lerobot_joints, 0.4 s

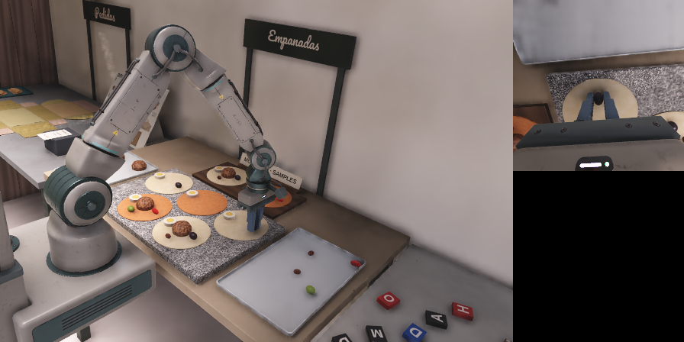R joints 3 32 -22 115 18 36 52, 482 -163 863, -1 -1 -100, -100 -2 1, 18. Torso joints 491. Base. Camera -276 -778 1489, 70 58 -42, 67 -74 9
{"j1.pos": 3.3, "j2.pos": 31.6, "j3.pos": -21.6, "j4.pos": 115.3, "j5.pos": 18.0, "j6.pos": 36.5, "j7.pos": 52.2, "grip.pos": 16, "t1.pos": 490.6, "forward.pos": 0.0, "left.pos": 0.0, "turn_left.pos": 0.0}

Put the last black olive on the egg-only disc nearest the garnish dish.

{"j1.pos": 4.3, "j2.pos": 32.2, "j3.pos": -20.7, "j4.pos": 115.5, "j5.pos": 19.0, "j6.pos": 35.7, "j7.pos": 51.1, "grip.pos": 26, "t1.pos": 490.6, "forward.pos": -0.1, "left.pos": 0.0, "turn_left.pos": 0.0}
